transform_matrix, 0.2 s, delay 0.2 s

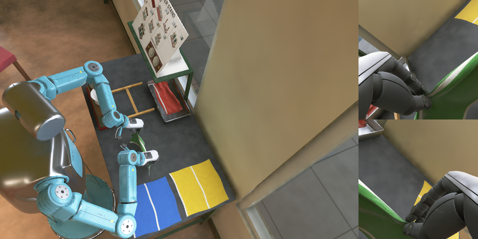R 471 -123 146, 8 0 -100, 100 1 8, 0, tips 14 28 124, 20 41 122, 5 41 122. L 461 62 143, 8 0 -100, -100 0 -8, 0, tips 16 -38 125, 22 -50 126, 4 -46 125. Base. Camera 271 -611 1500, 27 43 -86, 92 -38 10
right matrix: -0.007 0.997 0.082 0.471 1.000 0.007 0.001 -0.123 0.001 0.082 -0.997 0.146; gripper: 0.000; thumb: 0.014 0.028 0.124; index: 0.020 0.041 0.122; middle: 0.005 0.041 0.122
left matrix: 0.004 -0.997 0.080 0.461 -1.000 -0.004 -0.001 0.062 0.001 -0.080 -0.997 0.143; gripper: 0.000; thumb: 0.016 -0.038 0.125; index: 0.022 -0.050 0.126; middle: 0.004 -0.046 0.125
base: 0.000 0.000 0.000

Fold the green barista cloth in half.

right matrix: -0.006 0.997 0.082 0.466 1.000 0.006 0.001 -0.124 0.001 0.082 -0.997 0.148; thumb: 0.018 0.053 0.115; index: 0.018 0.028 0.115; middle: 0.005 0.037 0.120
left matrix: 0.012 -0.996 0.086 0.455 -1.000 -0.012 0.006 0.062 -0.005 -0.086 -0.996 0.148; thumb: 0.019 -0.071 0.111; index: 0.019 -0.030 0.116; middle: 0.005 -0.036 0.120
